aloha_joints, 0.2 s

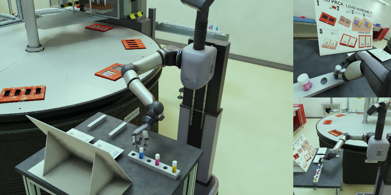R joints 83 28 78 94 29 68 -36, 615 -6 951, 44 43 -79, 70 -71 0, 8, tips 13 25 105, 13 53 106, 5 37 62, -8 33 55. Torso joints 826. Base. Camera 1545 567 1791, -76 -45 -47, -52 85 3
[1.448, 0.494, 1.362, 1.638, 0.504, 1.186, -0.633, 0.10, 0.013, 0.025, 0.105, 0.013, 0.053, 0.106, 0.005, 0.037, 0.062, -0.008, 0.033, 0.055, 0.826, 0.000, 0.000, 0.000]

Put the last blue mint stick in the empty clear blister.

[1.447, 0.493, 1.361, 1.636, 0.504, 1.186, -0.633, 0.00, 0.013, 0.029, 0.103, 0.013, 0.048, 0.104, 0.005, 0.037, 0.061, -0.008, 0.034, 0.055, 0.826, 0.000, 0.000, 0.000]
